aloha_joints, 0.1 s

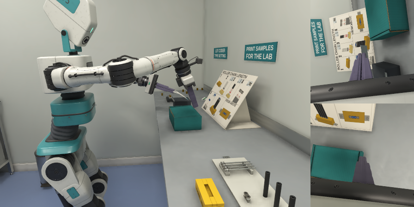R joints 94 37 -84 74 -97 78 46, 648 -214 142, 36 12 -93, -10 -98 -17, 0. L joints 58 45 -66 117 16 -51 154, 613 88 160, 86 -38 -33, -34 5 -94, 0. Torso joints 369. Base. Camera 307 -1092 389, 16 96 -24, 98 -17 -4
[1.015, 0.790, -1.148, 2.047, 0.280, -0.882, 2.680, 0.00, 1.637, 0.642, -1.459, 1.296, -1.685, 1.363, 0.795, 0.00, 0.369, 0.000, 0.000, 0.000]

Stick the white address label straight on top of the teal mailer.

[0.980, 0.622, -1.112, 1.999, 0.220, -0.982, 2.644, 0.00, 1.636, 0.643, -1.459, 1.297, -1.684, 1.361, 0.795, 0.00, 0.369, 0.000, 0.000, 0.000]
